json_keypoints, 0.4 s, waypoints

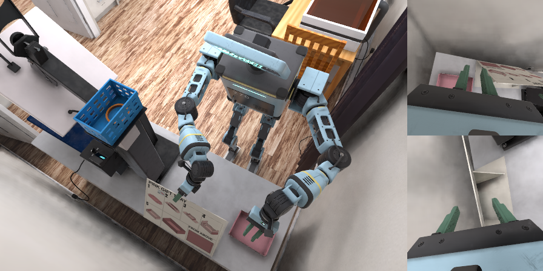R 699 -68 1048, 47 -34 -82, -87 -1 -49, 75. L 721 274 1097, 61 -20 -77, -10 -98 18, 26. Base. Camera 882 226 2178, -38 -27 -88, -49 87 -6
{"right": {"points": [643.4, -27.4, 1146.1, 740.7, -67.3, 1071.3, 658.0, -68.5, 1024.7]}, "left": {"points": [648.0, 297.7, 1189.4, 718.7, 251.1, 1101.2, 723.2, 296.5, 1093.1]}, "base": [0.0, 0.0, 0.000]}

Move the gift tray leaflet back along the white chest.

{"right": {"points": [643.3, -27.8, 1147.4, 740.6, -67.7, 1072.6, 658.0, -69.0, 1026.0]}, "left": {"points": [646.9, 297.4, 1190.3, 717.6, 250.9, 1102.2, 722.1, 296.3, 1094.0]}, "base": [0.0, 0.1, 0.000]}
